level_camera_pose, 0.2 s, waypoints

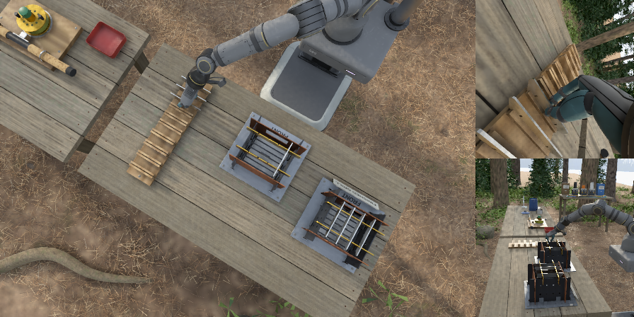R -185 1087 367, -27 95 16, -52 0 -86, 0, tips 12 36 104, 18 46 106, 1 45 105. Base. Camera 1919, 0 99 14, 100 0 0
R454772342473595516448500414000t500500500i500500500m500500500 B500500500

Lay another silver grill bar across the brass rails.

R454768342473595516448500414000t504524488i499482491m503491495
